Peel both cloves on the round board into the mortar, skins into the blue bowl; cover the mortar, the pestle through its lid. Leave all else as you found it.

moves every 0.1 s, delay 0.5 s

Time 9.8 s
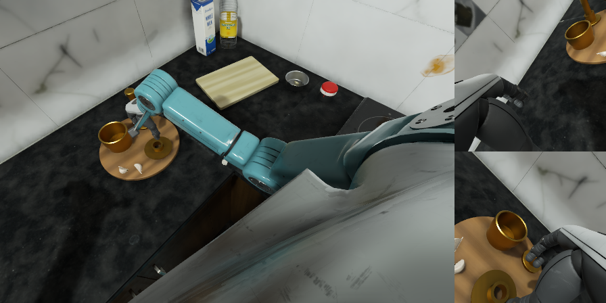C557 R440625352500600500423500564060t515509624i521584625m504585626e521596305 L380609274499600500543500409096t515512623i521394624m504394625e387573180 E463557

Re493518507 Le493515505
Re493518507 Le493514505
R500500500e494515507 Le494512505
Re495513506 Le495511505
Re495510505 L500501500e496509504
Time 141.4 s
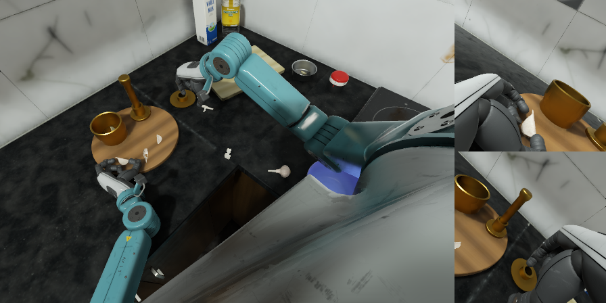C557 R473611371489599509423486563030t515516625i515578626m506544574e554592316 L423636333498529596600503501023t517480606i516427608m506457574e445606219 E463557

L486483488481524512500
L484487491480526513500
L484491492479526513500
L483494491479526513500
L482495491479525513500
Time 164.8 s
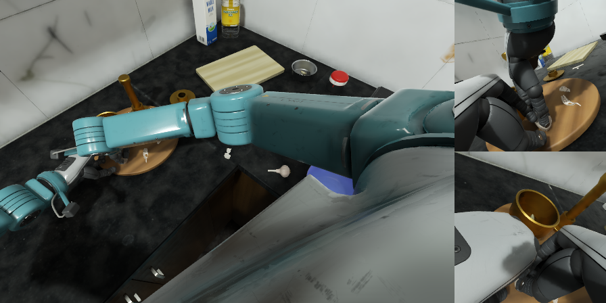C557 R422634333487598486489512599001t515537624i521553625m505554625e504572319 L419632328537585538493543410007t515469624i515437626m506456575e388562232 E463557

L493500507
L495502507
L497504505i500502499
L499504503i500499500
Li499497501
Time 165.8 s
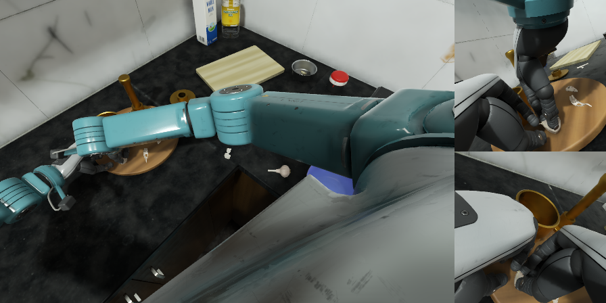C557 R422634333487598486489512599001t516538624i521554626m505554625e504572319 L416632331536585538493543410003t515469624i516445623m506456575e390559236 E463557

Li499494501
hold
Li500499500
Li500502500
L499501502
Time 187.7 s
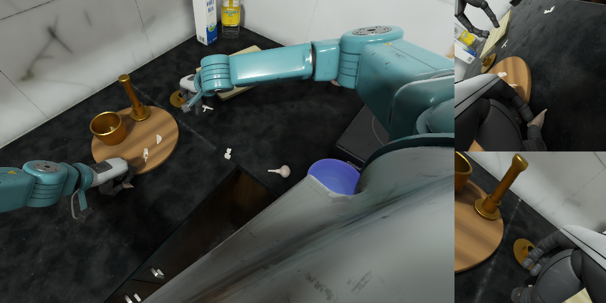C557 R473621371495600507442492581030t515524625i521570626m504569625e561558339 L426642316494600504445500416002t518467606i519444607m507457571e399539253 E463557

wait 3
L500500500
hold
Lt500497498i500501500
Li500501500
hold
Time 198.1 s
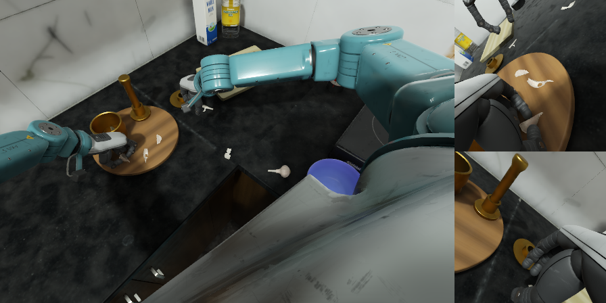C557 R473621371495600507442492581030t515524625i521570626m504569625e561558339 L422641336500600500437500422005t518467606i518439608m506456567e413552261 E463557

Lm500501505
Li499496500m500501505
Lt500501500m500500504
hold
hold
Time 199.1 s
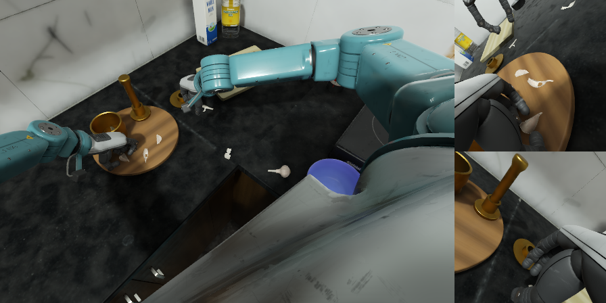C557 R473621371495600507442492581030t515524625i521570626m504569625e561558339 L422641336499600500437500422017t517476606i517431608m506456573e413552261 E463557

L499496503500478499500e496483500
L498497502501481499500e500485503
L499498501501489500500
L500499500500496500500
hold
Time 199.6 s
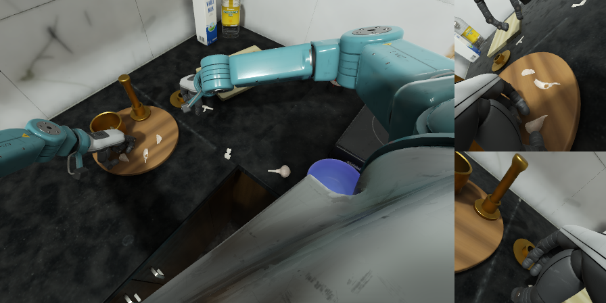C557 R473621371495600507442492581030t515524625i521570626m504569625e561558339 L422638336499600500450500413017t517476606i517431608m506457574e409545260 E463557

L500500500
hold
L500501500
L499504501500501500500
L499506501
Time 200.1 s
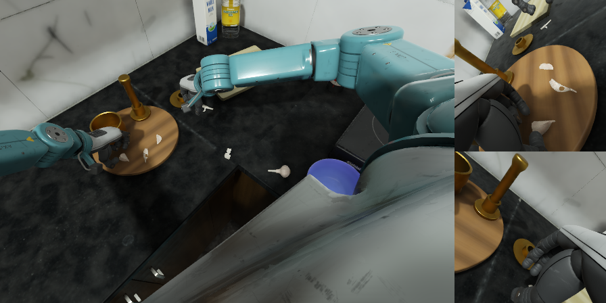C557 R473621371495600507442492581030t515524625i521570626m504569625e561558339 L421636337500600501470501404017t517476606i517431608m506457574e410541261 E463557

L499506501499501501500
L499506501499501501500e500509498
L499506501500501500500e498511497
L498506500500501500500
L499506500
L500506500
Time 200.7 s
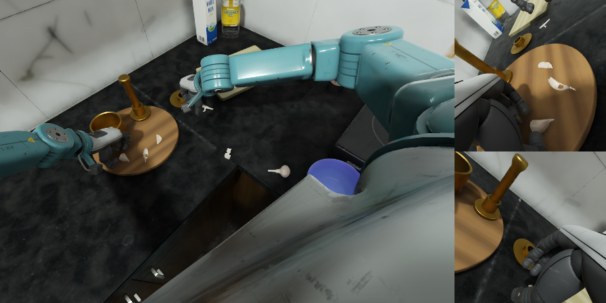C557 R473621371495600507442492581030t515524625i521570626m504569625e561558339 L421638337500600500469500405017t517476606i517431608m506457574e410543261 E463557

L500500500
Li500499501
Li500499501
hold
L500500500
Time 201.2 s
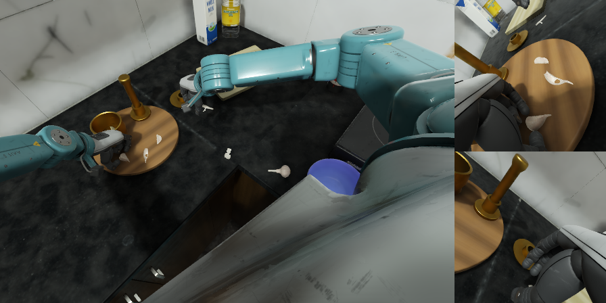C557 R473621371495600507442492581030t515524625i521570626m504569625e561558339 L420641337500600499468499405017t517476606i517431607m506457574e410547261 E463557

hold
hold
hold
L499501501
Li499499500
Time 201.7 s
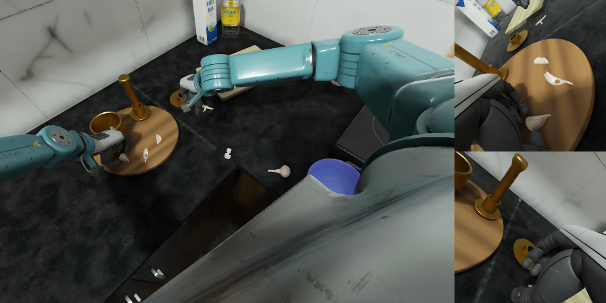C557 R473621371495600507442492581030t515524625i521570626m504569625e561558339 L420640337500600499468499405017t517476606i517431607m506457574e410547261 E463557

Lt500498500i500501500
Lt500495500i500505500
Lt501495500
Li501505500
Li500505500
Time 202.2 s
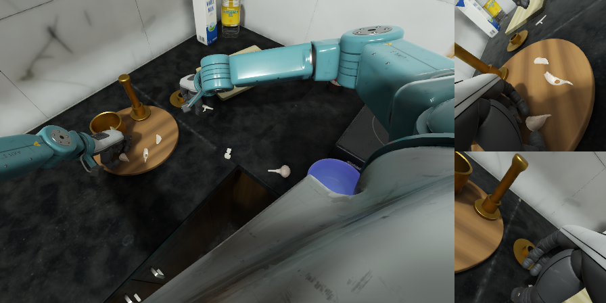C557 R473621371495600507442492581030t515524625i521570626m504569625e561558339 L420640338499600500468499405017t517476606i517431608m506456574e410547261 E463557

Lt500498500
Lt499501499i500501499
Lt500499498i501502498m500500497
hold
L500501500t500496499i500503499m500500497
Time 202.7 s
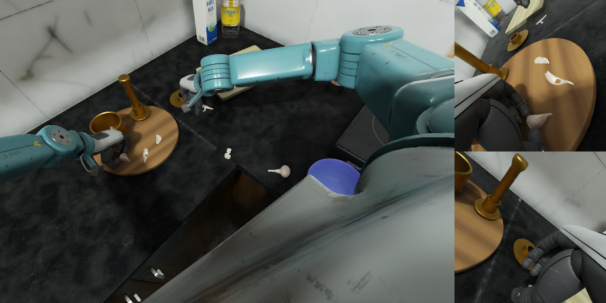C557 R473621371495600507442492581030t515524625i521570626m504569625e561558339 L420641338499600499468499405010t518471606i518436607m506457574e411547261 E463557

L500501500t500497500m500500497
L500502500i500504500m500500497
Lm500500497
Lm500500497
L500502500m500500497
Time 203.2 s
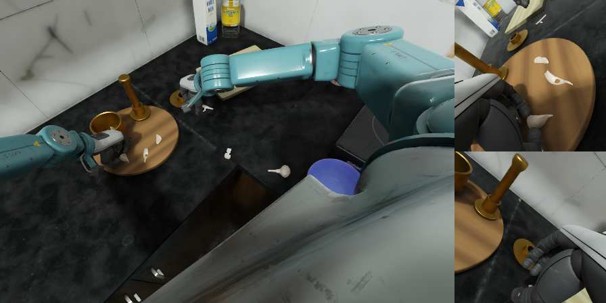C557 R473621371495600507442492581030t515524625i521570626m504569625e561558339 L420641337499600499468499405009t518471605i518437607m506456572e411547261 E463557

L500501500
Lm500500497
hold
hold
Lm500499499
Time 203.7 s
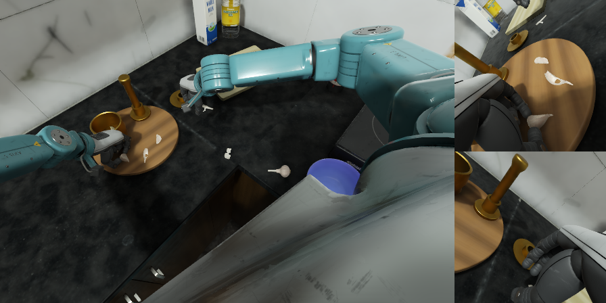C557 R473621371495600507442492581030t515524625i521570626m504569625e561558339 L420641338500600500468500405008t518470606i518438607m506456567e410547261 E463557

hold
hold
hold
hold
hold
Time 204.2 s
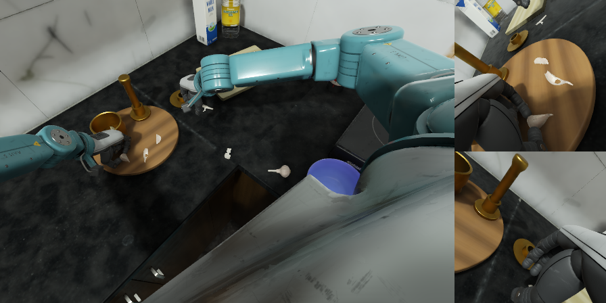C557 R473621371495600507442492581030t515524625i521570626m504569625e561558339 L420640338500600500468499405008t518470606i518438608m506456563e410547261 E463557

hold
hold
hold
hold
hold
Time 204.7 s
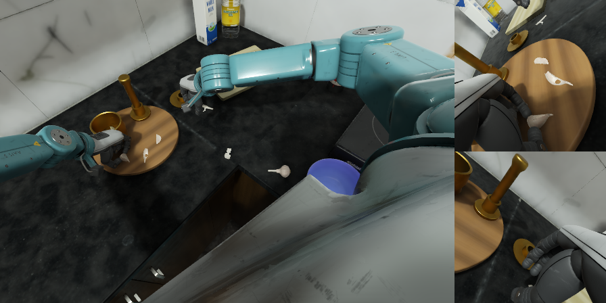C557 R473621371495600507442492581030t515524625i521570626m504569625e561558339 L420640338500600500468499405008t518470606i518437608m506455563e410547261 E463557

Lt500495498i501506497m500500501
L500502500t501491496i502510495
hold
L500503500t501489495i502512494
Lm500500499
hold
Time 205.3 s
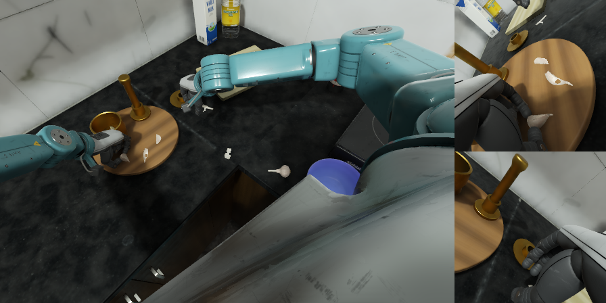C557 R473621371495600507442492581030t515524625i521570626m504569625e561558339 L420640338500600500468499405008t518470606i518438608m506455563e410547261 E463557

hold
hold
hold
hold
hold
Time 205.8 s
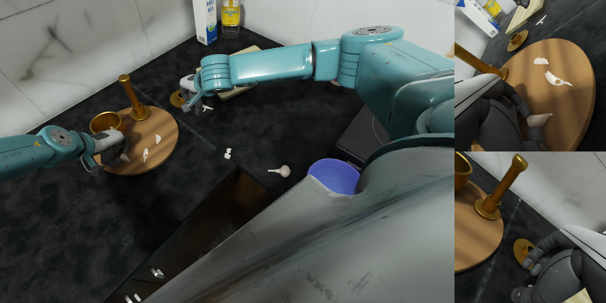C557 R473621371495600507442492581030t515524625i521570626m504569625e561558340 L420641338500600500468500405008t518470606i518438607m506455563e410547261 E463557

hold
hold
hold
hold
Rt500499500i500502500
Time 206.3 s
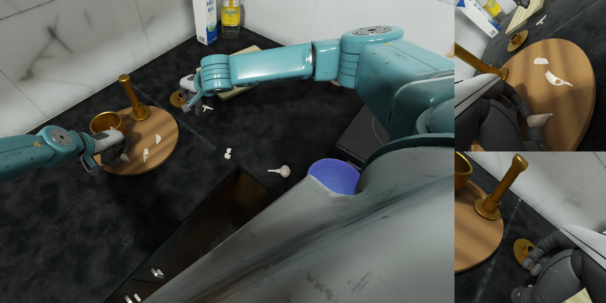C557 R473621371495600507442492581030t515524625i521570626m504569625e561558340 L420641338500600500468500405008t518470606i518438607m506455563e410547261 E463557

Rt500492501i499510502m500493496
Rt500479501i497523501m501479478
Rt500470499i495530498m502478463
Rt500473497i495524496m503487461
Rt501483497
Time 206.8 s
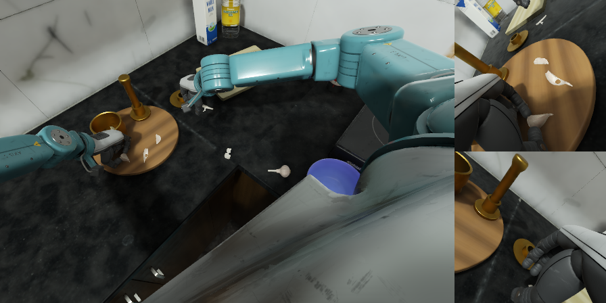C557 R473621371495600507442492581031t515524625i521570626m504569625e561558340 L420641338500600500468500405008t518470606i518438607m506455563e410547261 E463557

Rm500497490
Rm500498494
hold
hold
hold
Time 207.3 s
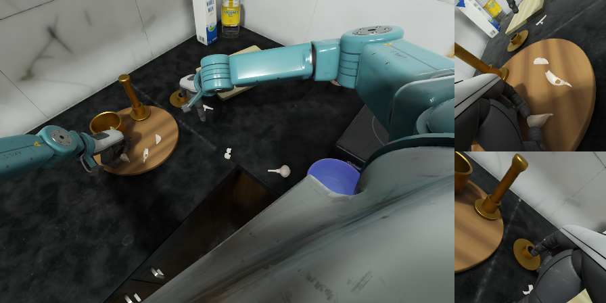C557 R473621371495600507442492581069t515490624i515604624m506545580e561558340 L420641338500600500468500405008t518470606i518438607m506455563e410547261 E463557

hold
hold
hold
hold
hold
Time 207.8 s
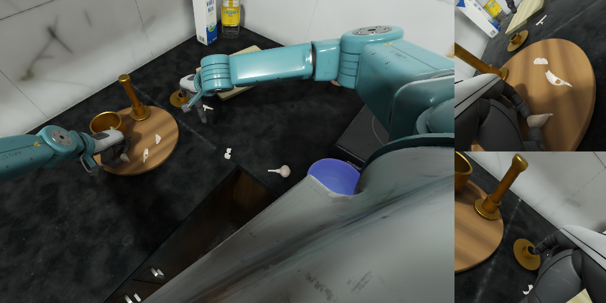C557 R473621371495600507442492581072t515488623i515605624m506543575e561558340 L420641338500600500468500405008t518470606i518438607m506455563e410547261 E463557

hold
hold
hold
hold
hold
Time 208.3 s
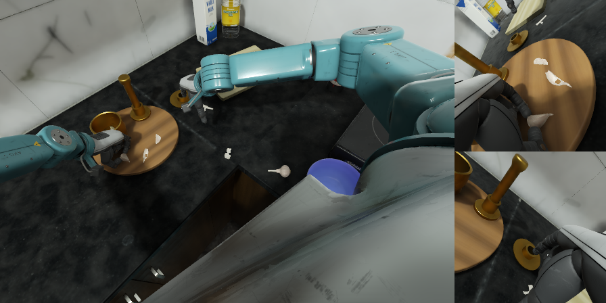C557 R473621371495600507442492581072t515488623i515605624m506543575e561558340 L420641338500600500468500405008t518470606i518438607m506455563e410547261 E463557

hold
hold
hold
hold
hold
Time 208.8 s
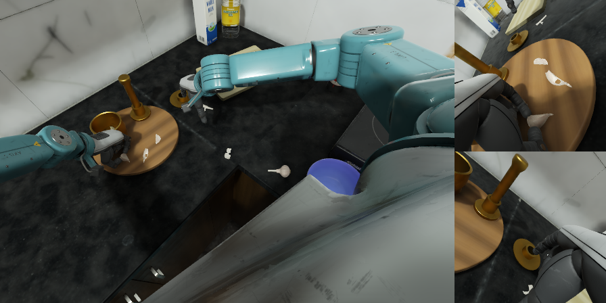C557 R473621371495600507442492581072t515488623i515605624m506543575e561558340 L420641338500600500468500405008t518470606i518438607m506455563e410547261 E463557

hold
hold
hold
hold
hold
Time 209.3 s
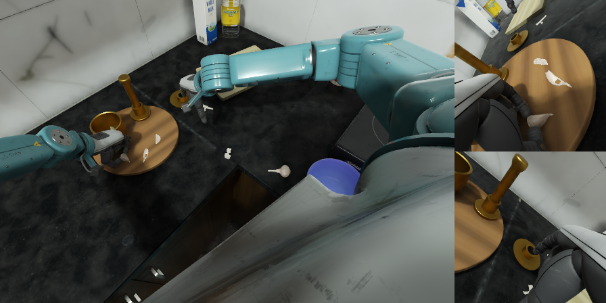C557 R473621371495600507442492581072t515488623i515605624m506543575e561558340 L420641338500600500468500405008t518470606i518438607m506455563e410547261 E463557

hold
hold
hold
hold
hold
R494501493501493502500t500504501i500497501 L500503498499500497500
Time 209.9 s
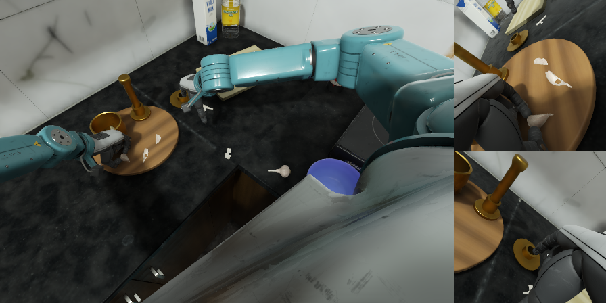C557 R473621371495600507442492581072t515488623i515605624m506543575e561558340 L420641338500600500468500405008t518470606i518438607m506455563e410547261 E463557

R488502486503486503500t500507502i500493502 L500503496498500495500
R485502482504482504500t500509502i500489503m500500499 L500503494497500494500
R485502482504482504500t500518503i501480503m500500497 L500503493497500494500
R485502482504482504500t500504500i500496500m500501500 L500503493498500493500e493511492
R485502482503482504500t500502499i500501499m500500501 L499503494498500493500e493513491
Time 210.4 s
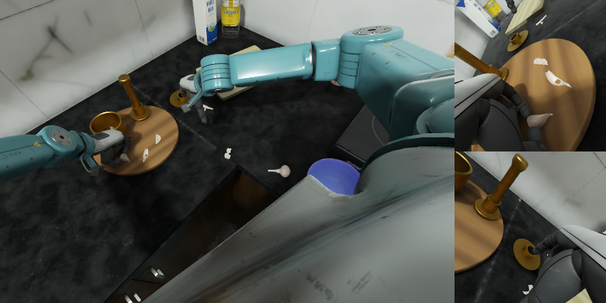C557 R472621371494600507442491581072t515488623i515605624m506543575e561558339 L420641338500600500468500405008t518470606i518438607m506455563e410548260 E463557

R485502482503482504500t499497498i499504498 L499503494497500494500e495512493
R485502483504482504500t500502499i500499499 L499503494497500494500e497510495
R485502483504482504500t500503500i500497500 L500503495e499507497
R485502483504482504500t500507500i500495500 L500503497
R485502483503483504500t500505500i500495500
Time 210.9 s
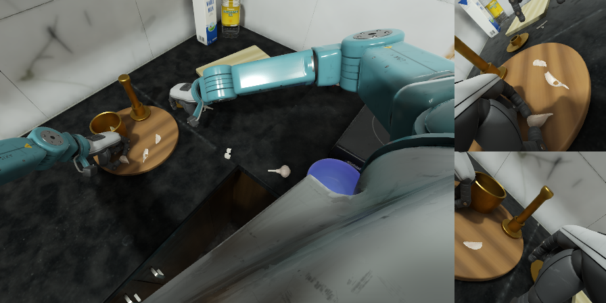C557 R465622363486598511422482561048t516503626i516588627m506544573e562560339 L421641335510599497468500405008t518469606i518437608m506455563e408550258 E463557

R486502483503483504500t500506500i500494500
R485502483503482504500t500509500i500495500
R485502483504482504500t500511500i500493500
R485502484504482504500t500510500i500490500
R485503483503482504500t500508499i501489499m500500499
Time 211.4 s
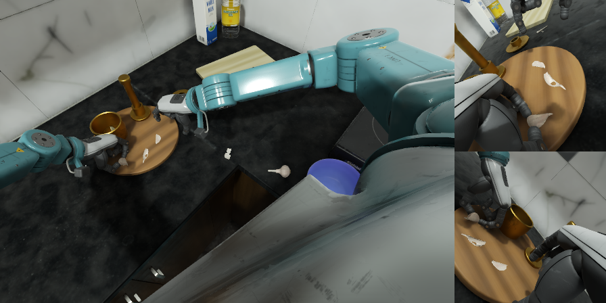C557 R456623352474596511408472528045t515505625i515588625m506544574e559559339 L421641334518598494468500405008t518469606i518437608m506455563e406554256 E463557

R485502484503482504500t500498500i500499500m500500501
R485502484504483504500t500501500i500497500m500500501
R485502484504483504500t500507500i500497500
R485502483504482503500t500511500i500490500
R485502484504482503500t500511500i500489500
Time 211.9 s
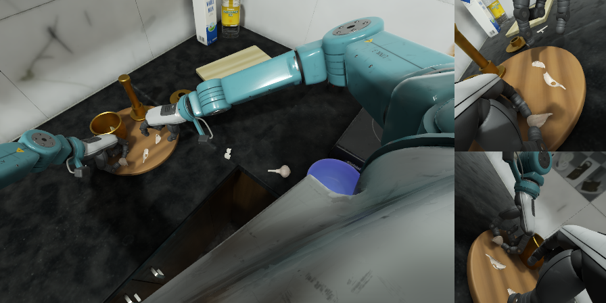C557 R449624344465593508406465499029t515517625i515578625m506544574e553556341 L421641334518598494468500405008t518469606i518437608m506455563e406554256 E463557

R485502484504483503500t501509498i501490498m500500498
R486504486503485503500t503526490i504475490m500500497
R486506488502487503500t499501500i499498500m500501500
R488508492502491502500t499495503i498506503m500500501
R491509496501495501500t499494504i498506504
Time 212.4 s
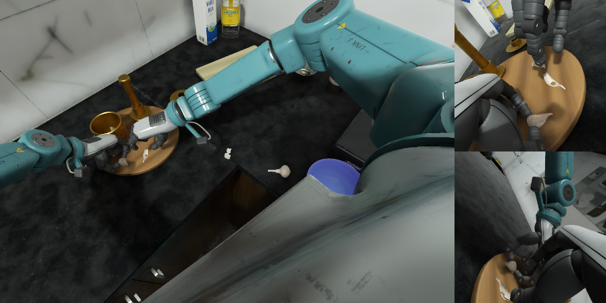C557 R441624335457590502415460467017t515525624i516570625m506543575e539549343 L421641334518598494468500405008t518469606i518437608m506455563e406554256 E463557

R493509499t500500501i500500501
R494510500500499500500t501512496i502488496m500500499
R494510500t500502500i500498500m500500501
R494509501t500511497i501491497m500500499
R496505501t502521491i504481491m500500497
